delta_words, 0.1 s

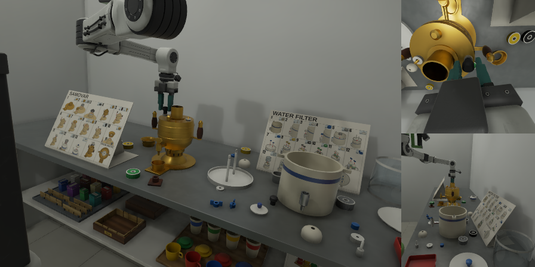R -142 224 1126, 0 100 0, -95 0 31, 34. Base. Camera 469, 2 28 96, 100 -9 0

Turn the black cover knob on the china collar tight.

R right 0 open 6 B500500500
